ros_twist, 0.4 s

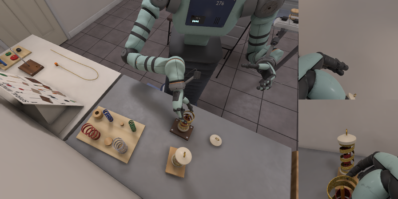R 537 -42 174, 30 64 -71, 90 -44 -2, 28, tips 13 12 105, 13 68 105, 5 38 54. L 413 152 310, 39 -91 14, -92 -39 -1, 81, tips 13 10 103, 18 -89 104, 3 -89 105. Camera 784 -149 681, -51 -11 -85, -16 99 -3

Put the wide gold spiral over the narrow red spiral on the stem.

right_twist: {linear: {x: -0.001, y: 0.003, z: -0.025}, angular: {x: -0.02, y: -0.02, z: 0.00}}
right_gripper: {position: 0.013}
right_thumb: {thumb_x: 0.000, thumb_y: 0.000, thumb_z: 0.000}
right_index: {index_x: 0.000, index_y: 0.000, index_z: 0.000}
right_middle: {middle_x: 0.000, middle_y: 0.000, middle_z: 0.000}
left_twist: {linear: {x: 0.000, y: 0.000, z: 0.000}, angular: {x: 0.00, y: 0.00, z: 0.00}}
left_gripper: {position: 0.081}
left_thumb: {thumb_x: 0.000, thumb_y: 0.000, thumb_z: 0.000}
left_index: {index_x: 0.000, index_y: 0.000, index_z: 0.000}
left_middle: {middle_x: 0.000, middle_y: 0.000, middle_z: 0.000}
